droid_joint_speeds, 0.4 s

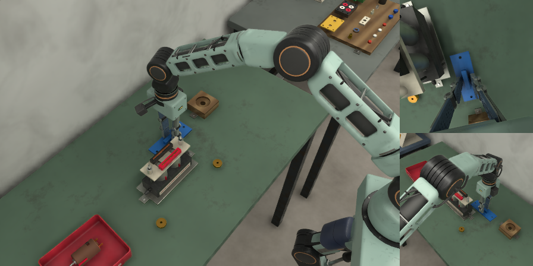R joints 22 57 16 66 -16 59 -73, 643 -147 889, 0 0 -100, 93 -36 0, 26. Torso joints 374. Base. Camera 333 531 1841, 19 -59 -79, -95 -31 1

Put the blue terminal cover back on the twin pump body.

[0.00, 0.00, 0.00, -0.01, 0.00, 0.00, 0.00, 0.95, 0.000, 0.000, 0.000, 0.000]
